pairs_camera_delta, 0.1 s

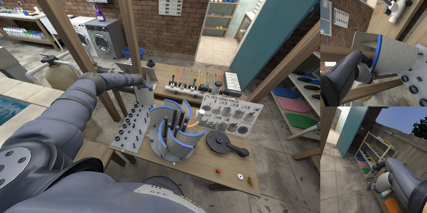R 822 116 539, 34 26 90, 71 -70 -6, 34, tips 15 22 124, 23 72 126, 6 72 125, -10 40 66, -21 39 59. L -176 -157 909, -44 42 80, -38 72 -59, 5, tips 15 -35 124, 24 -55 126, 6 -56 125, -10 -41 57, -21 -40 52. Base. Head 18 51. Camera 1585, 0 -63 -78

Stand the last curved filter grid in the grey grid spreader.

R: position x=+0 y=+1 z=-1 thumb thumb_x=+0 thumb_y=+0 thumb_z=+0 index index_x=+0 index_y=+0 index_z=+0 middle middle_x=+0 middle_y=-1 middle_z=+0 ring ring_x=+0 ring_y=+0 ring_z=+0 little little_x=+0 little_y=+0 little_z=-1 | L: position x=+0 y=-24 z=-31 rotation rx=-0.1 ry=-0.1 rz=-0.1 grip=-5 thumb thumb_x=+10 thumb_y=-51 thumb_z=-38 index index_x=-7 index_y=+30 index_z=-18 middle middle_x=-2 middle_y=+28 middle_z=-19 ring ring_x=+0 ring_y=-1 ring_z=-1 little little_x=+0 little_y=+0 little_z=-1 | base forward=+0 left=+0 turn_left=+0.0
